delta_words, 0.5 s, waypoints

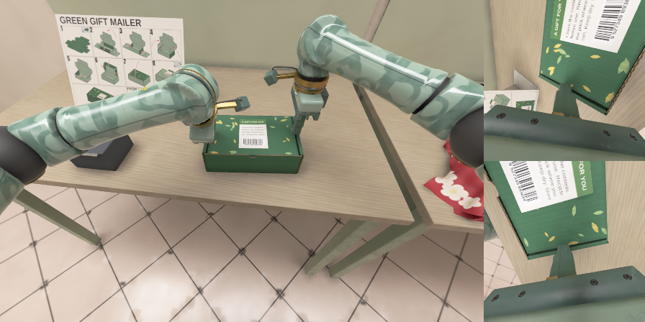R 145 350 407, 0 100 1, 3 -1 100, 0. L -84 349 407, -1 82 57, -4 57 -82, 0. Base. Camera 1226, 0 76 65, 100 0 0

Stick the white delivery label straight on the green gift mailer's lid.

R left 2 down 16 tipaway 0 L left 2 down 16 tipaway 1 cw 1 open 1 B500500500
